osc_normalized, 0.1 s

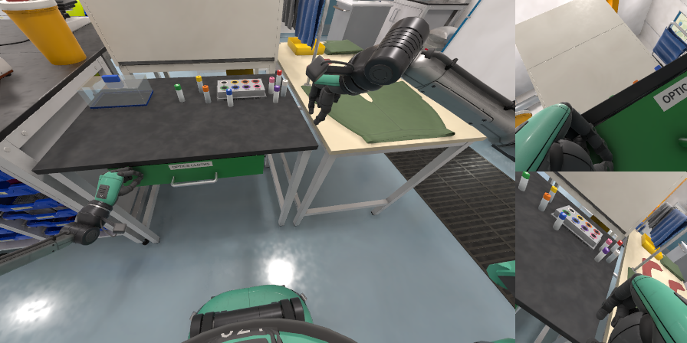R 529 -223 990, 13 0 -99, 99 4 13, 13, tips 15 27 124, 15 67 125, 6 43 74, -10 40 66, -21 39 59. L 573 342 757, 78 -31 -54, -52 14 -84, 0, tips 13 -35 124, 19 -44 122, 6 -44 68, -10 -41 61, -22 -40 55. Base. Head -8 42. Camera 150 -12 1250, 62 -10 -78, -14 -99 2

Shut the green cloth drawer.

[0.000, 0.000, 0.000, 0.000, 0.000, 0.000, 0.72, 0.000, 0.000, 0.000, 0.000, 0.000, 0.000, 0.000, 0.000, 0.000, 0.000, 0.000, 0.000, 0.000, 0.000, 0.000, 0.000, 0.000, 0.000, 0.000, 0.000, 0.000, 0.99, -0.001, 0.006, -0.003, 0.000, 0.000, 0.000, 0.000, 0.000, 0.000, 0.000, 0.000, 0.000, 0.000, 0.000, 0.000, 0.001, 0.000, -0.001, 0.000, 0.000]
